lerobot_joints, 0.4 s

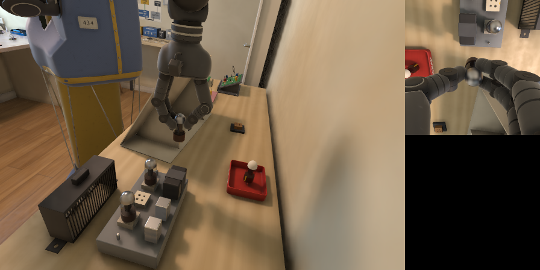R joints 125 19 -126 96 -63 30 -51, 805 -67 1006, 0 1 -100, -82 -58 -1, 13, tips 0 -20 175, 15 13 177, -15 18 178. Torso joints 598. Camera 1163 -349 1251, -60 61 -52, 65 75 12
{"j1.pos": 125.5, "j2.pos": 18.6, "j3.pos": -125.8, "j4.pos": 96.3, "j5.pos": -63.0, "j6.pos": 30.3, "j7.pos": -50.8, "grip.pos": 9, "thumb_x.pos": 0.0, "thumb_y.pos": -19.8, "thumb_z.pos": 175.0, "index_x.pos": 15.2, "index_y.pos": 13.5, "index_z.pos": 177.0, "middle_x.pos": -15.2, "middle_y.pos": 17.9, "middle_z.pos": 177.5, "t1.pos": 597.5}

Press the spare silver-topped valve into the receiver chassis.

{"j1.pos": 125.2, "j2.pos": 24.5, "j3.pos": -128.1, "j4.pos": 94.0, "j5.pos": -65.7, "j6.pos": 29.6, "j7.pos": -76.0, "grip.pos": 0, "thumb_x.pos": 0.0, "thumb_y.pos": 10.9, "thumb_z.pos": 158.6, "index_x.pos": 15.2, "index_y.pos": -9.7, "index_z.pos": 166.4, "middle_x.pos": -15.2, "middle_y.pos": -9.1, "middle_z.pos": 165.4, "t1.pos": 597.2}
